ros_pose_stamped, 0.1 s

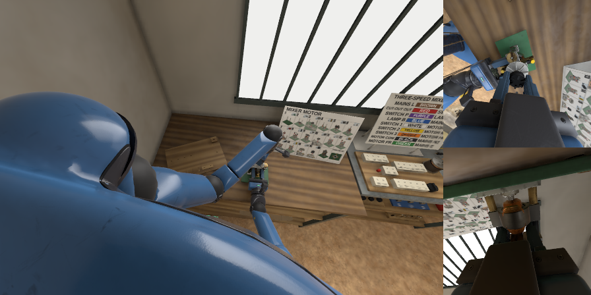R 519 51 92, 92 40 -3, -40 92 -1, 36. L 523 53 183, 0 0 -100, 99 -12 0, 32. Base. Head 30 58. Camera 90 34 922, 46 27 -85, 50 -87 0
right_pose: {position: {x: 0.5193, y: 0.0507, z: 0.0920}, orientation: {x: -0.148, y: 0.701, z: 0.140, w: 0.684}}
right_gripper: {position: 0.0358}
left_pose: {position: {x: 0.5229, y: 0.0531, z: 0.1834}, orientation: {x: -0.749, y: -0.663, z: -0.001, w: 0.002}}
left_gripper: {position: 0.0324}
base: {forward: 0.0000, left: 0.0000, turn_left: 0.000}
head: {pan: 0.523, tilt: 1.011}

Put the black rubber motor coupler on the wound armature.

right_pose: {position: {x: 0.5192, y: 0.0507, z: 0.0919}, orientation: {x: -0.148, y: 0.701, z: 0.140, w: 0.683}}
right_gripper: {position: 0.0000}
left_pose: {position: {x: 0.5230, y: 0.0532, z: 0.1834}, orientation: {x: -0.749, y: -0.663, z: -0.001, w: 0.002}}
left_gripper: {position: 0.0000}
base: {forward: 0.0001, left: 0.0000, turn_left: 0.000}
